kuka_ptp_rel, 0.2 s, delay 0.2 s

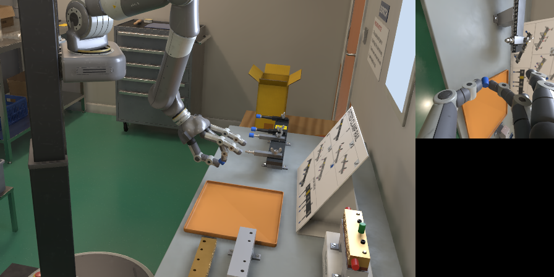R joints 52 64 16 139 21 -77 9, 447 -231 80, 61 -34 -71, 55 -47 69, 10, tips 0 -16 175, 30 95 176, 0 17 177, -30 94 177. Torso joints 984. Base. Camera -48 -1534 730, 30 87 -38, 95 -31 5

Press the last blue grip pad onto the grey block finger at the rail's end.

PTP_REL {A1 2.87, A2 2.61, A3 2.63, A4 -0.07, A5 0.93, A6 -3.68, A7 5.46}
GRIP(0.0)
